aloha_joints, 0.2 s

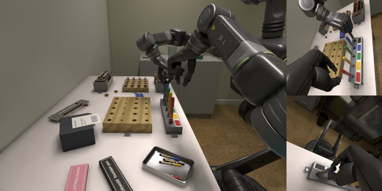R joints 113 36 -101 93 135 -102 -111, 412 -159 143, 0 0 -100, -98 19 0, 2, tips 15 34 124, 16 58 126, 6 44 73, -10 40 64, -21 39 58. L joints 96 46 -58 129 89 -82 29, 388 81 223, 0 0 -100, -58 81 0, 5, tips 15 -32 124, 15 -61 126, 7 -43 74, -10 -40 66, -22 -39 59. Torso joints 181. Base. Camera 522 641 402, 1 -92 -39, -100 -1 1
[1.684, 0.796, -1.016, 2.243, 1.551, -1.430, 0.505, 0.06, 0.015, -0.032, 0.124, 0.015, -0.061, 0.126, 0.007, -0.043, 0.074, -0.010, -0.040, 0.066, -0.022, -0.039, 0.059, 1.972, 0.635, -1.757, 1.622, 2.350, -1.772, -1.945, 0.02, 0.015, 0.034, 0.124, 0.016, 0.058, 0.126, 0.006, 0.044, 0.073, -0.010, 0.040, 0.064, -0.021, 0.039, 0.058, 0.181, 0.000, 0.000, 0.000]

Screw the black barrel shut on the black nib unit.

[1.686, 0.795, -1.015, 2.243, 1.553, -1.431, 0.506, 0.06, 0.015, -0.032, 0.124, 0.015, -0.062, 0.126, 0.007, -0.043, 0.073, -0.010, -0.040, 0.065, -0.021, -0.039, 0.059, 2.010, 0.780, -1.794, 1.711, 2.400, -1.511, -1.581, 0.00, 0.016, 0.042, 0.122, 0.018, 0.047, 0.123, 0.006, 0.044, 0.070, -0.010, 0.040, 0.061, -0.021, 0.039, 0.057, 0.180, 0.000, 0.000, 0.000]
